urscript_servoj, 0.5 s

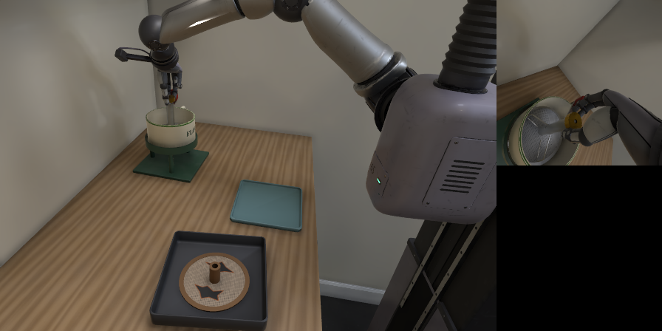R joints 131 1 -10 66 -34 -65 97, 589 -310 1063, 0 -1 -100, 1 -100 1, 30, tips 12 17 105, 20 59 105, 5 59 105, -9 36 47. Torso joints 797. Base. Camera 329 475 1359, 4 -85 -52, -99 -9 7
servoj([2.2918, 0.0090, -0.1729, 1.1512, -0.5874, -1.1303, 1.6972])
rq_move(159)
set_thumb([0.012, 0.017, 0.105])
set_index([0.020, 0.059, 0.105])
set_middle([0.005, 0.059, 0.105])
set_ring([-0.009, 0.036, 0.047])
set_torso([0.797])
set_base([0.000, 0.000, 0.0000])

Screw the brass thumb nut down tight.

servoj([2.5816, 0.4193, 0.0114, 1.5653, -0.9678, -0.4791, 0.8198])
rq_move(145)
set_thumb([0.012, 0.015, 0.105])
set_index([0.020, 0.062, 0.105])
set_middle([0.005, 0.063, 0.105])
set_ring([-0.009, 0.034, 0.054])
set_base([0.000, 0.000, 0.0001])
